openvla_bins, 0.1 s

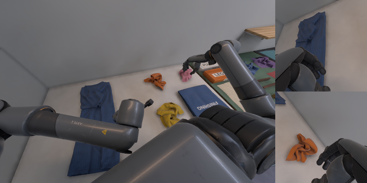R 346 -139 638, 0 62 79, -62 -62 49, 30, tips 17 23 124, 26 70 124, 6 70 124, -15 70 121. L -47 159 470, 19 73 65, 72 35 -60, 26, tips 17 -25 124, 25 -68 125, 6 -68 124, -15 -69 121. Base. Head -31 52. Camera 1447, 0 -62 -78

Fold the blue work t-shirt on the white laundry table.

128 128 128 128 128 128 80 128 128 128 128 128 128 128 128 128 128 128 128 128 128 128 128 128 128 71 128 128 128 128 128 128 128 128 128 128 128 128 141 128 124 128 128
